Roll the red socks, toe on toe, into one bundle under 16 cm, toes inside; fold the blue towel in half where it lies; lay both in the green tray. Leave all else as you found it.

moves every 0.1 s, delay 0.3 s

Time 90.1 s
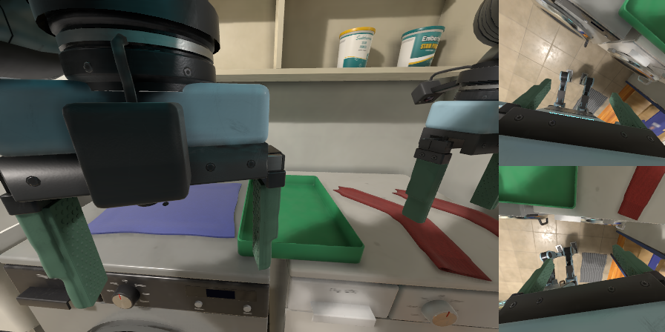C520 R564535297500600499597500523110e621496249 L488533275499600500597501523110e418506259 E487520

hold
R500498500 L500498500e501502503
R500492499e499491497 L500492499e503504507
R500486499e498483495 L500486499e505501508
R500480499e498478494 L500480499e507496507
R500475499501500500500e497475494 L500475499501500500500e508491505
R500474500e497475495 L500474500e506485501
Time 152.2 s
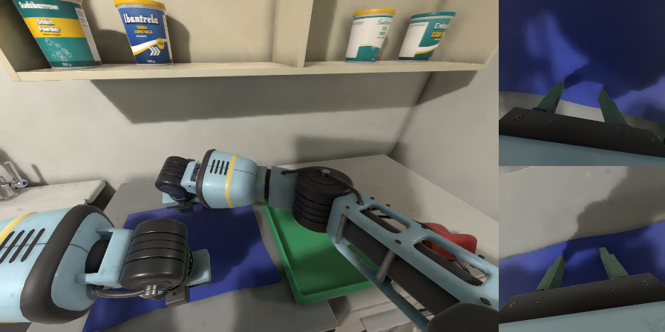C534 R453612352491591541597500523065e533560310 L467612296494597525597500524065e397548262 E482533

R501506500 L500504500
hold
R501505500 L500503500
hold
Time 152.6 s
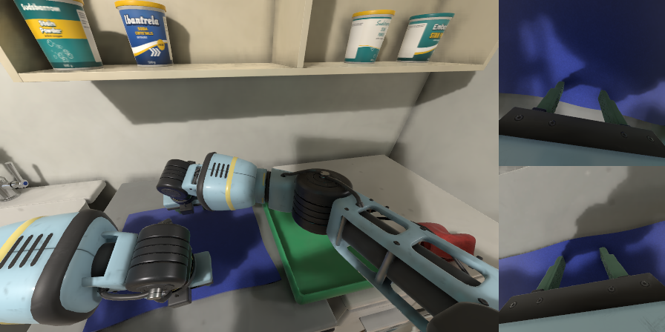C533 R453614353490590542597500523065e533560311 L467614296494596526597500524065e397549263 E482533

R501504500
R501504500499500500490 L500503501499500500490
hold
R500504501499500499490 L499503501500500500490
R499504501499500499490 L499502501
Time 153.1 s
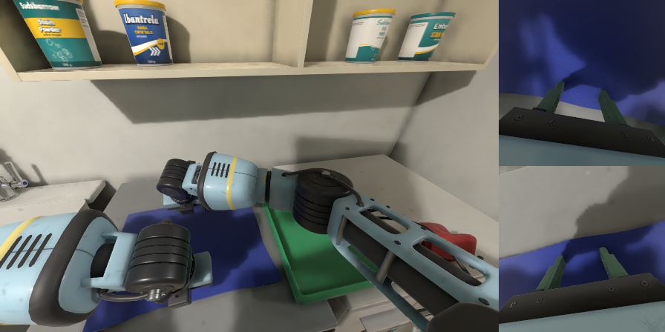C534 R453614352490590542597500523065e533560311 L467614296494596526597500524063e397549263 E482533

R499504502500500500490 L499503502500500500490
R500504502500500500490 L499503502
hold
hold
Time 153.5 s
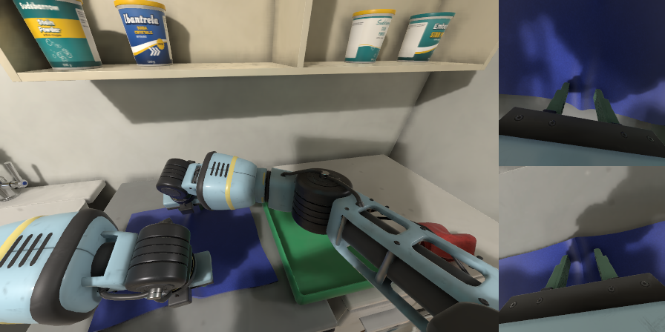C534 R453614353490590541597500523046e533560310 L467614296494596526597500523046e397549263 E482533

R500504501499500500490 L499503502499500500490
R500504502499500500490
R500504502499500500490 L499503502500500500490
R500504502500500499490 L499503502500500500490
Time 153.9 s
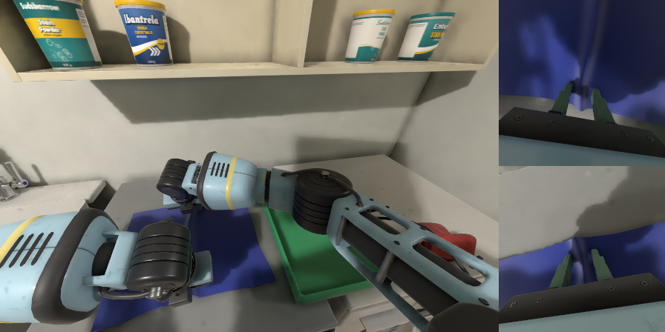C534 R453614353490590542597500523030e533560311 L467614297494596526597500523030e397549263 E482533

R500504503500500499490 L498503502500500500491
R500504503500500500492
hold
hold
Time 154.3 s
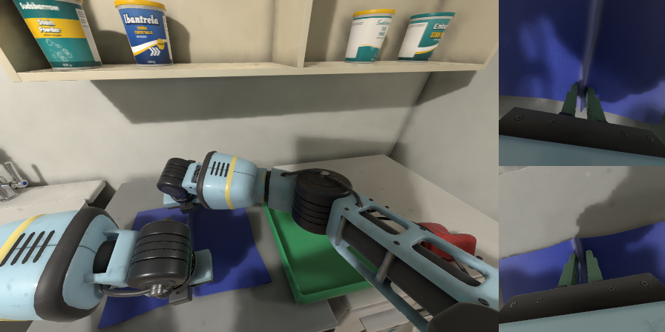C534 R453614353490590541597500523017e533560310 L467614297494597525597500523017e397549263 E482533

L499503501
R500504502
L499503502
R500504502499500499495
R500504502499500499495
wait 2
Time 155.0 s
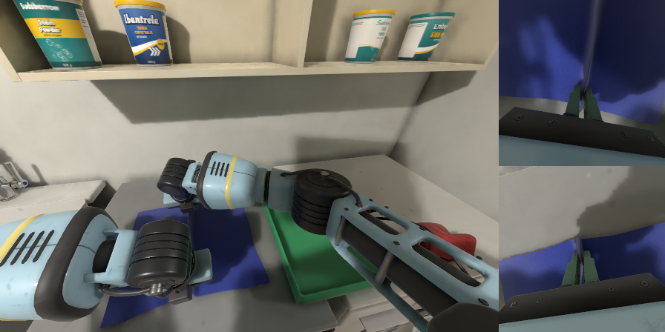C534 R453614354490590542597500523009e533560310 L467614297494596526597500523009e397549263 E482533

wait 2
R497498501500500502500 L495498500
R492492500501500503500 L491491499
R486481498501501506500 L485481497
R480471495501501508500 L480471495500500500495
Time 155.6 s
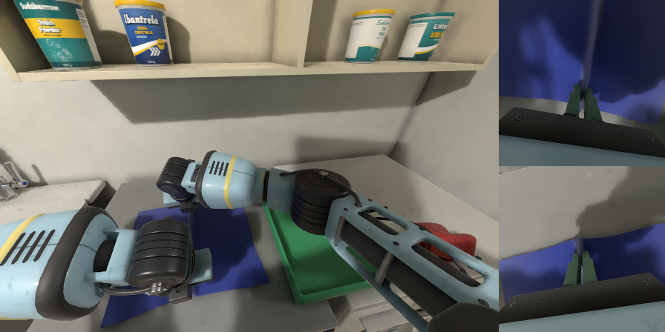C534 R453614354490591541597500523005e532560310 L467614298494597525597500523009e397549263 E482533

R476465494502500510500 L477466494
R474466493502500511500 L475466493499500500500
R470466493502501513500e492487497 L471467493
R467467492502501515500e490487497 L467467492
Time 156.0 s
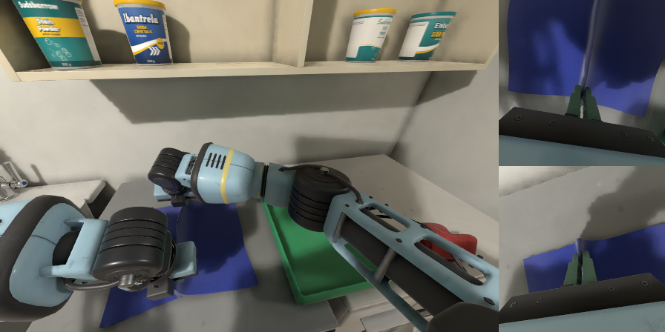C534 R447606353484589542597507522005e531558310 L461606296494597525597500523006e392544258 E482533

R464468492503501516500 L464468491
R464469492503502516500 L464469491e477486466
R466468492502502515500 L466469492
R469468492502501513500 L469469492
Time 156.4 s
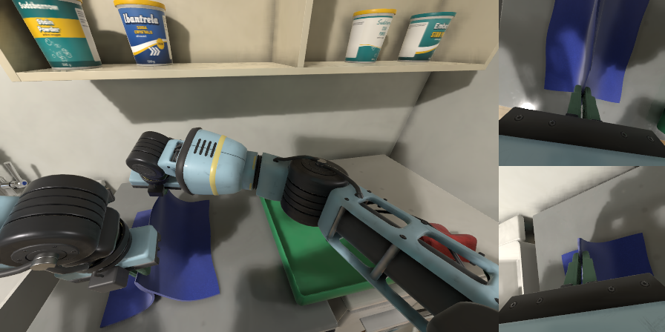C534 R433590349466582545594527522005e528552308 L447590293494597525597500523005e382537247 E482533

R475469494502501510500 L475469494
R481471496501501506500 L481471496
R488472498501501504500 L488472497500500500500
R493475498 L494475498
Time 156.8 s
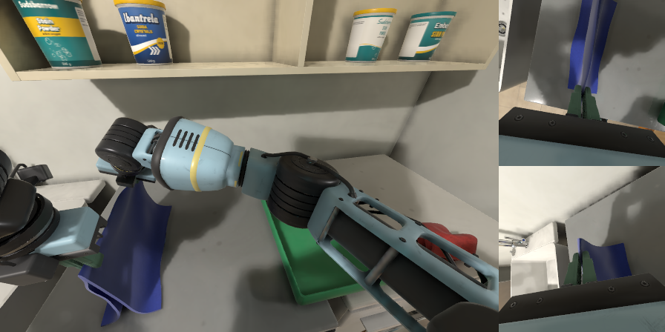C534 R419576345451573549587544521005e521549305 L433576289494597525597500523005e373532234 E482533

R497481500 L498481499
R499488500500500501500 L500487500e502491499
R500494501
hold
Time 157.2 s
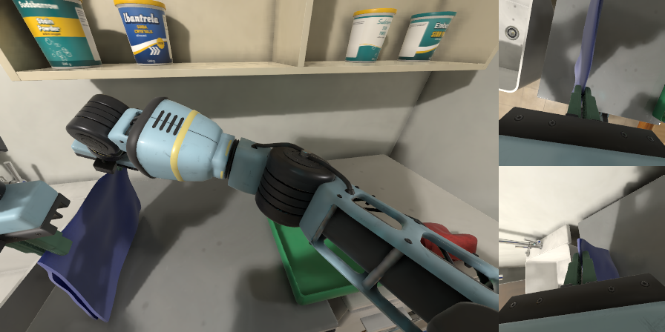C534 R414565344449570550585548520005e516544302 L428565288494597525597500523005e372528229 E482533

hold
hold
L500499500
hold
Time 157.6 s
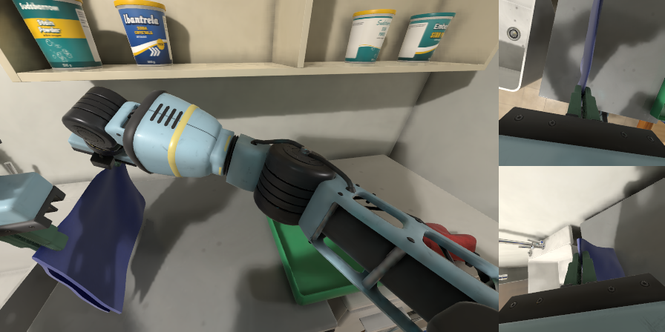C534 R414563345448570550585549520005e516543301 L428563288494597525597500523005e372527228 E482533

hold
hold
R501501500 L501501500
R505503501500500499500 L505503501
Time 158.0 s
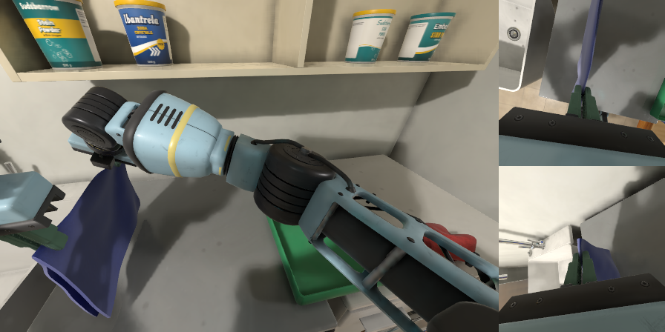C534 R414563345448569550585549520005e516543301 L428563289494597525597500523005e372527228 E482533

R510507502500499497500 L510507502
R518511504499499495500 L519511504
R526515505499499494500e519504513 L527514505
R533515507499498492500e524502515 L534514507
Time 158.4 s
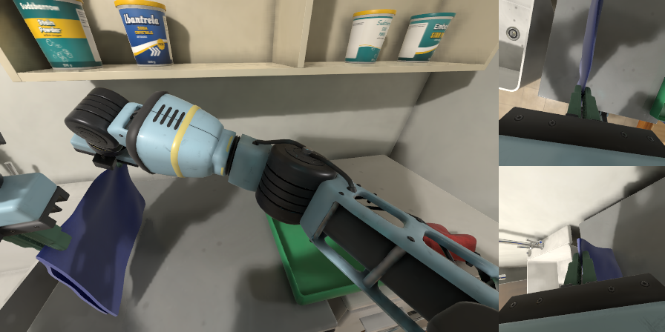C534 R415563345449570550585548520005e517543302 L429563289494597525597500523005e372527229 E482533

R537513509498498490500e524502513 L537513508
R540511510498498489500e524501512 L540511509
R542509510498499488500e524498511 L542509510
R543511510498499487500e525498509 L543511510
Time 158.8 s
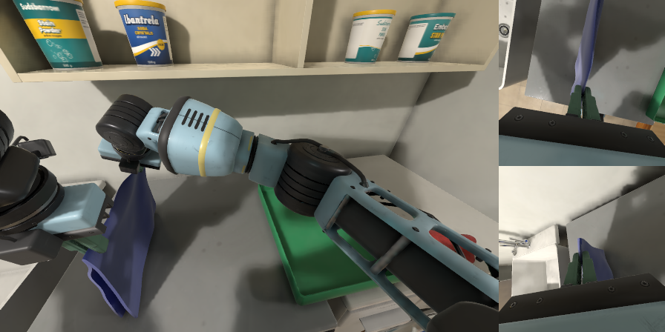C534 R427570347455576548590539522005e525545307 L442569291494597525597500524005e377526238 E482533

R543514510498499487500e523501509 L543514510
R542517510498499488500e524503508 L543517511
R541523510498499489500e524508507 L541523509
R539525510499500490500e524507506 L538525509
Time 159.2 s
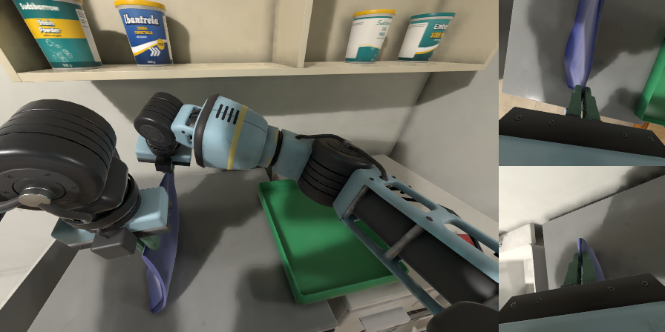C534 R445574352468583545594524523005e535545312 L460574296494597525597500524005e389526252 E482533

R536533509499500491500 L535531508
R533535508499500492500 L532534508
R531532508499500494500 L531533508
R529533507499500495500 L529534507
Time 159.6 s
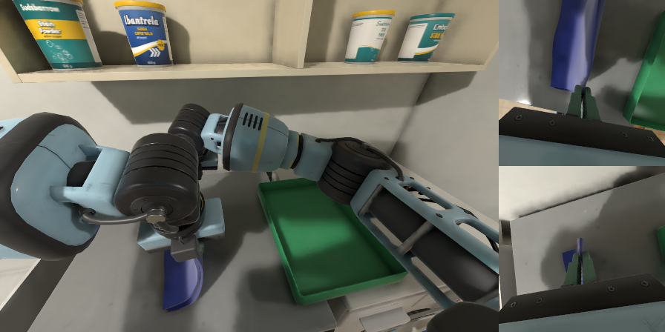C534 R462585356481588543597509523005e546547315 L477584300494597525597500523005e404527264 E482533

R526532507499500496500 L526532506
R521531505 L521530505
R517527504500500498500e514510500 L516527504
R511520503e508505500 L511520502
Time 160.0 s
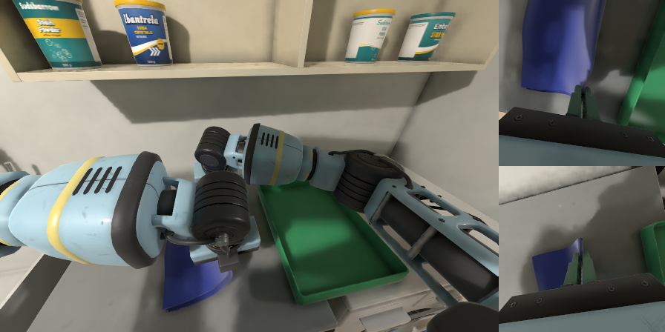C534 R474597359488590542597502523005e555554316 L488597302494597525597500523005e417535271 E482533

R506513501500500500540 L506513501500500500540
hold
R501501500 L501501500
hold
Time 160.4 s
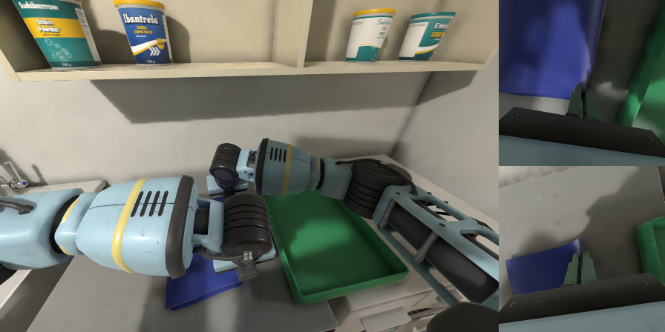C534 R482609360490591541597500523005e561559316 L496609304494597525597500523006e424542274 E482533

hold
hold
hold
hold
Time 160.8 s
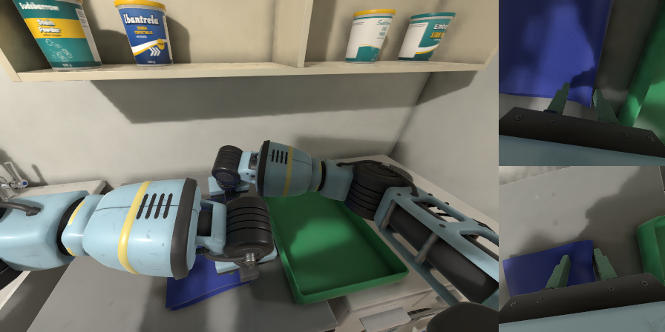C534 R482610360490591541597500524045e562559316 L496610304494597525597500523045e425543275 E482533

hold
R500497500 L500497500
R500494500500500500506 L500494500500500500506
R500490500 L500490500
R501487499499500501507 L501487499500500502511
R504484498499500504500 L503485498499500505500
R507484498499500507500 L506485498499500507500
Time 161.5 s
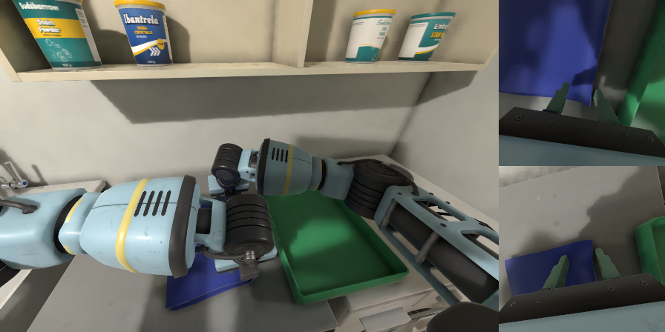C534 R482608361490591541597500524051e562559316 L496608304494597525597500523047e425542275 E482533

R508488499498500507500 L506488498498500507500
R506492499498500506500 L504491498498500506500
R503496499499500504500
L501499500500500501500
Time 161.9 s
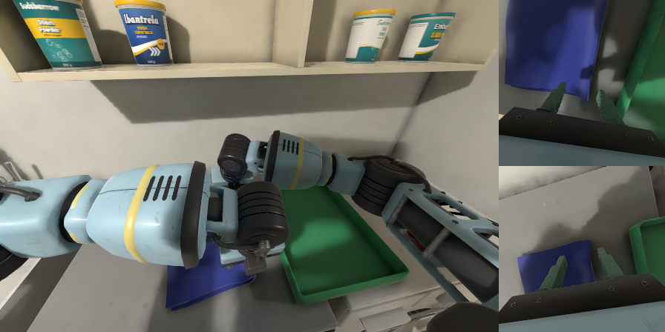C534 R484601360484590540597507523058e566557317 L498602304487596524597508523058e429538275 E482533

hold
L500500500
hold
hold
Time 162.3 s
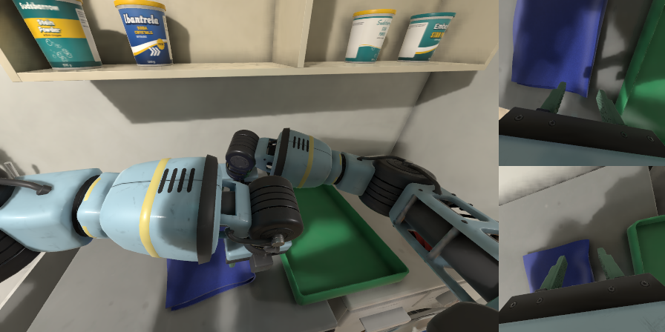C534 R485600360480590539597512523058e570558316 L499600303483596523597512523058e433536276 E482533

R498508500 L500508501
R495522499 L499521502
R494530499 L498529502
R495528500 L498527503
R496520501 L499520502
R498515500 L500513501
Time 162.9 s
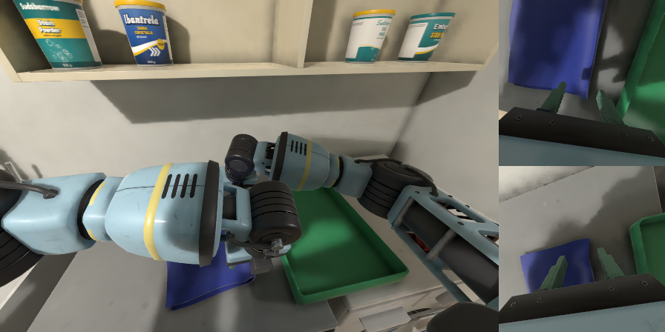C534 R484604359480590539597512523058e569560316 L498604304483596523597512523058e433538276 E482533

R499509500 L500509500
R500506500 L500506500
R500506500 L500505500
hold
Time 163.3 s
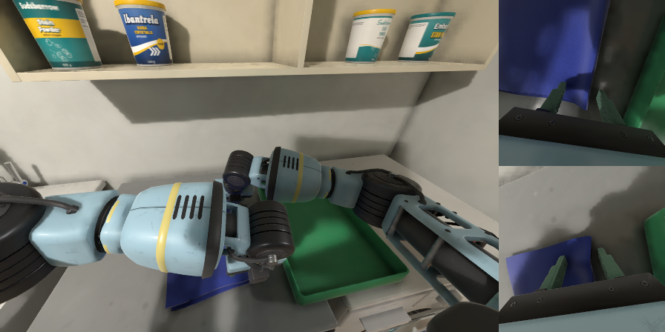C534 R483613359480590539597512523058e568565315 L498613304483596523597512523058e434543276 E482533

L500504500
R500505500 L500503500
hold
hold
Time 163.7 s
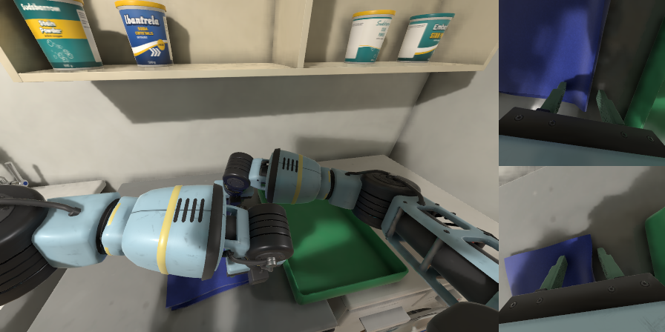C534 R483614360480590539597511523058e568565316 L498614305483596523597511523058e434544277 E482533

R500504500499500500489 L500503500500500501489
R500504499 L500503499
R499504498499500501481 L499502499499500501484
L499502498
R502504499499500499490 L500502499500500499490
R502504498499500499490 L501503498500500499490
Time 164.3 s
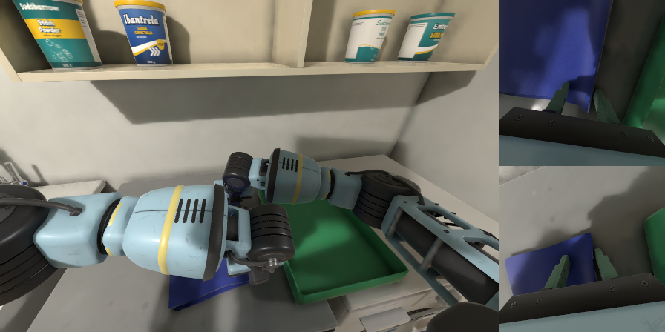C534 R483614360480590539597511523048e567565316 L498614305483596524597512523048e434544277 E482533

R501505498500500499490 L500503498499500500490
R501505498500500499490 L500503498499500500490
R501506499499500499490 L499503499500500500490
R501506499499500499490 L499503498500500500490
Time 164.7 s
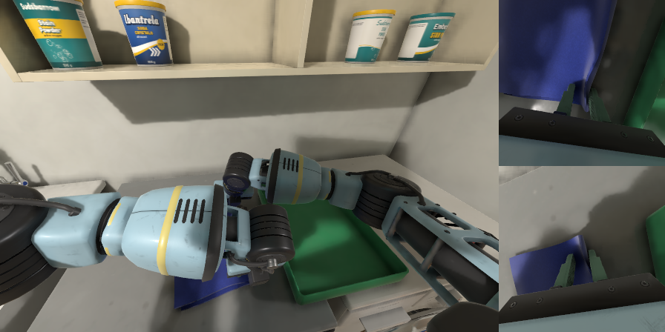C534 R482614359479590539597512523026e568565316 L498614304483596523597512523027e434544277 E482533

R500506499499500499492 L499504499499500500492
R500506499499500499492 L499504499499500500492
R500507499499500500492 L498505500499500500493
R500507500499500500493 L498505500499500500493
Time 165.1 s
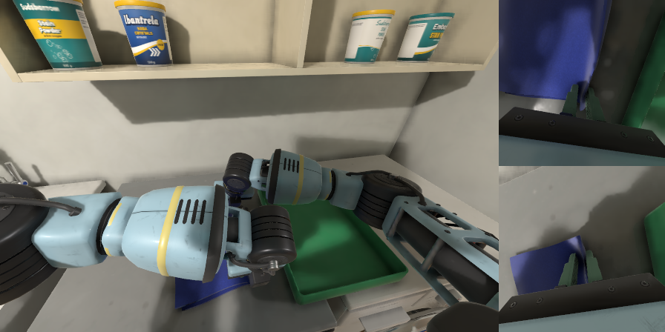C534 R483613359480590539597512523016e568565316 L498613303482596524597512523016e434543277 E482533

R500508500499500499494 L498505500499500500494
R499507500499499499493
R500507500499499499494
R500508501
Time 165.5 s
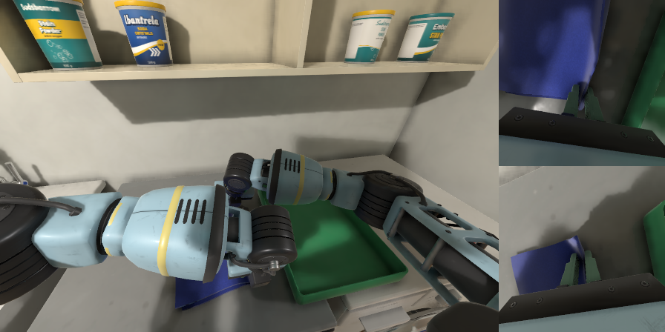C533 R483613358479590539597513523013e568565316 L499613303482596523597512523013e434543277 E482533

hold
hold
R498504500 L497501500
R497498500 L495495500
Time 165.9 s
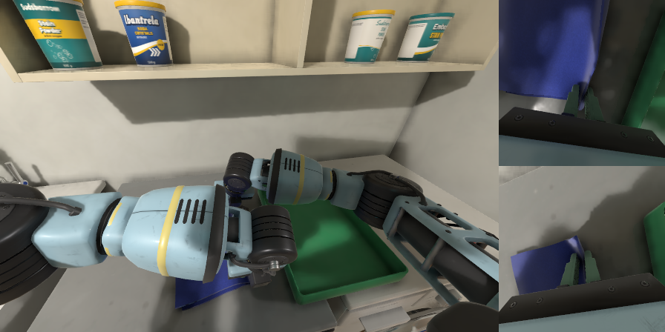C533 R483613358479590539596512523012e568565316 L499613303482596523597512523013e434543277 E482533

R494489499 L493487500500499500494
R493481499500500499495 L492479499500500500495
R492473499 L491472498500500499500
R491467498500501498500 L490467498500500498500
R489465497500501496500e483477502 L490466497500500496500
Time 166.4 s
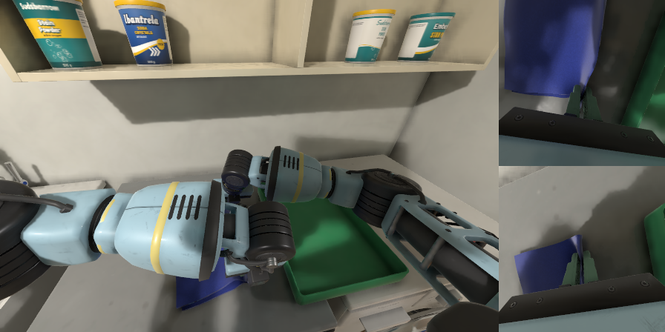C534 R482610358480590538596512523007e567564316 L497610303482596523596512523006e433541276 E482533

R488464497501500495500e481475501 L489465497501500495500
R489464498501500494500e479475500 L489465497501499494500
R490468498501500494500 L490467498501499494500
R492475498501500496500 L492475499500500496500
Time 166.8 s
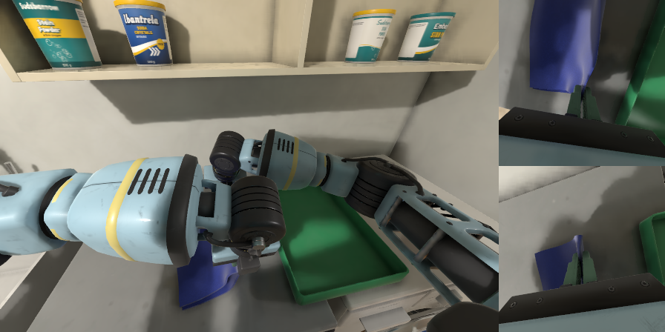C534 R478598357483591539597509523006e562557317 L493597302486596523597509523006e426535274 E482533

R495483499501500497500 L495483499500500498500
R498492500 L498492499
L499498500500500499500
R500500500
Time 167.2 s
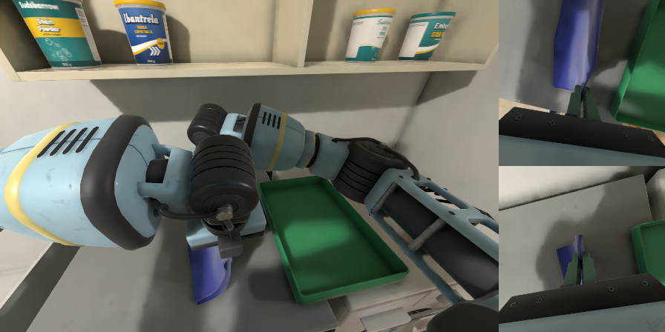C534 R474584356490591540597501523006e554548316 L489583301493597524597501524006e418529270 E482533

hold
hold
hold
B500498500
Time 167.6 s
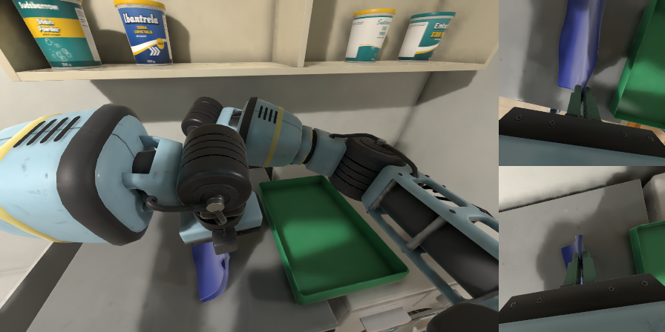C534 R473582356491591541597499523006e552546316 L488581301494597525597500524006e416528270 E482533

B499493500
L501500500 B498488500
B498483500
B497478500
B497474501
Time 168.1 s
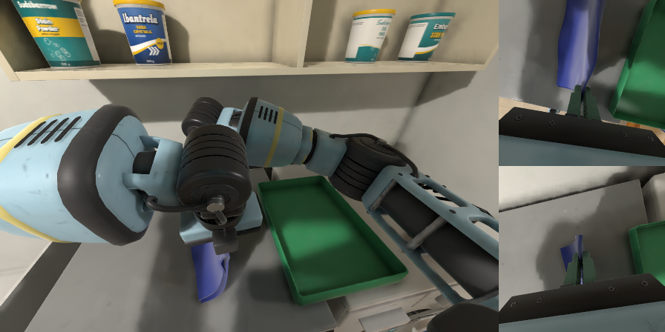C534 R473582356491591541597499523006e552546316 L489581301494597525597500524006e416528270 E482533

B496471501
B496468501
B495465500
B495463501
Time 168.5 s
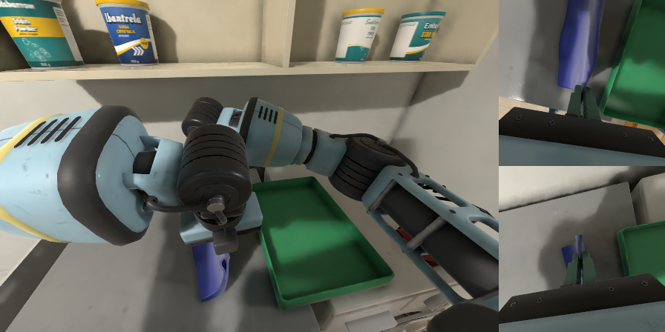C534 R473582356491591541597499523006e551546316 L489581301494597525597500524006e415528269 E482533

B495463501
B495463501
B495463500
B496464500
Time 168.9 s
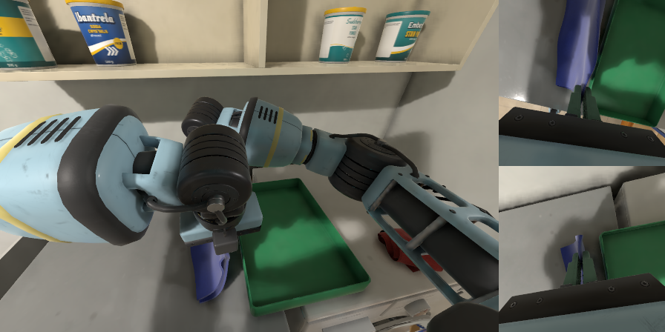C534 R473582356491591541597500523006e550546316 L488581301494597524597500524006e414528269 E482533

B496466501
B496469501
B496472500
B497476500
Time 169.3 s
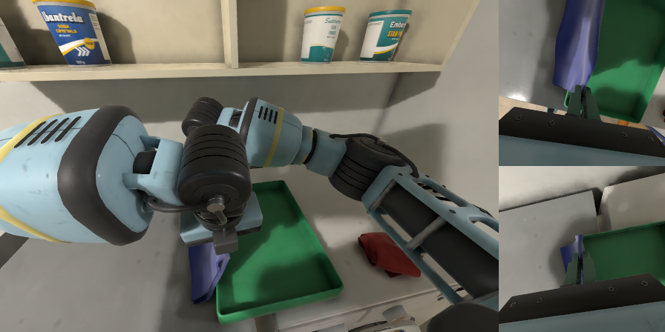C534 R473582356491591541597500523006e550546316 L488581301494597525597500524006e414528269 E482533

B497480501
B498484501
B499489500
B499494500
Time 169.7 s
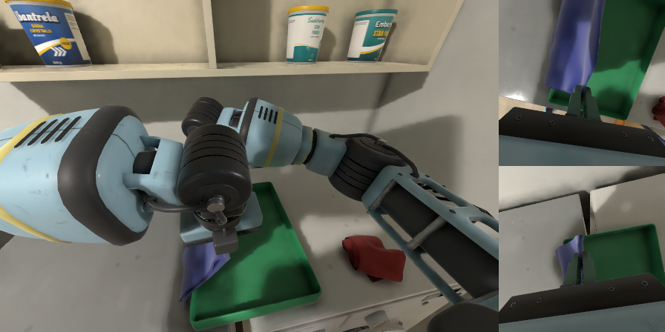C534 R473582356491591541597500523006e551546316 L488581301494597524597500524006e415528269 E482533

hold
hold
hold
hold
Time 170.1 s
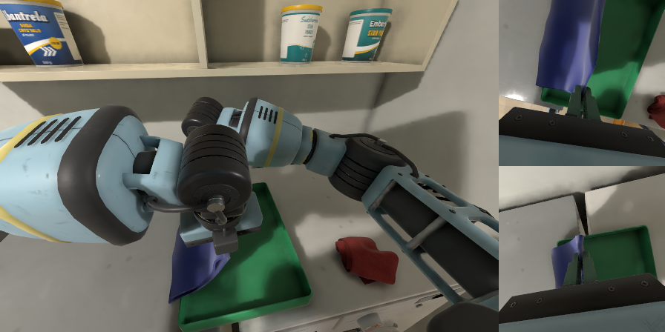C534 R473582356491591541597500523006e552546316 L488581301494597524597500524006e416528269 E482533

hold
hold
hold
hold
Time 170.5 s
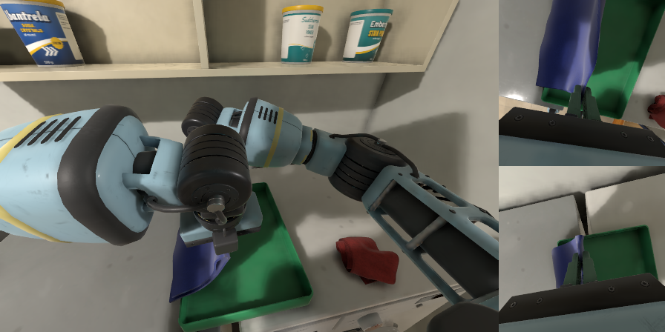C534 R473582356491591541597499523006e552546316 L488581301494597524597500524006e416528270 E482533

R505503500 L504503500
R511506501 L509507500
R520511502 L516512501
R527515502 L522515501
R531519502500500499500 L526519501500500499500
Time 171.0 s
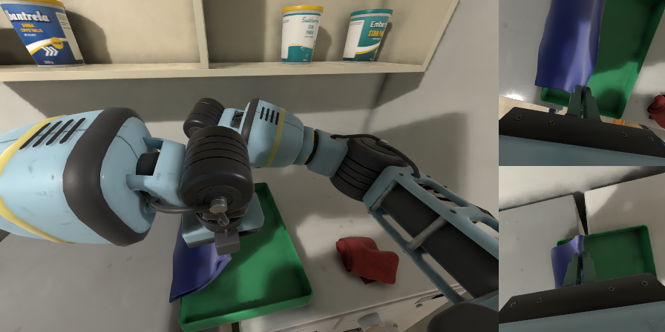C534 R474583356491591541597499523006e553547316 L490582301494597524597500524006e417528270 E482533

R532520502500501498500 L527521501501501498500
R531523502501502496500 L525523500502502496500
R529524501501502494500e519506499 L522524500502503493500
R526525501502503493500 L520525500502503492500
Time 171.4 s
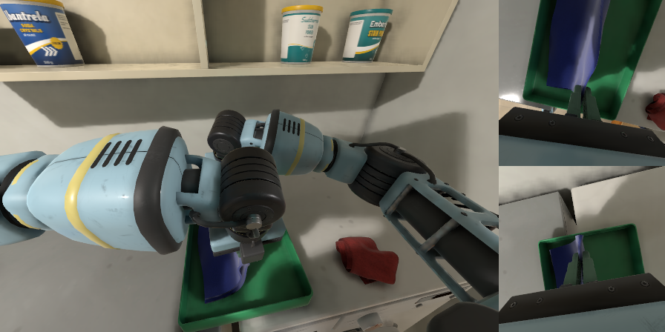C534 R486589357491591541597499523006e563551317 L499589301495597524597499524006e425532273 E482533

R523525502502503493500 L518525500502503493500
R518525501501502494500 L515523501501502495500
R513523501 L511522501501502496500
R508516501500501498500 L507517501
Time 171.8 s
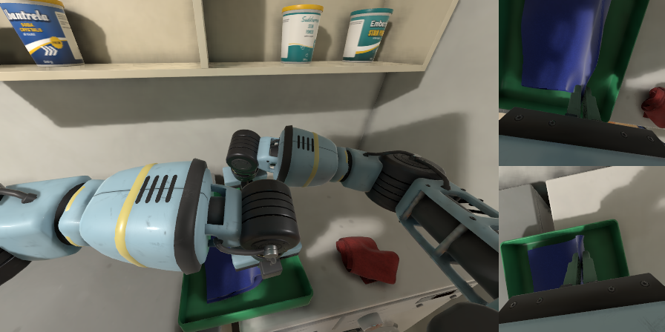C534 R498599357500590543598491519006e572554316 L509599301504596527598490519006e430539275 E482533

R504511500500501499534 L504511500500500499534
R501504500
L500500500500500500500
hold
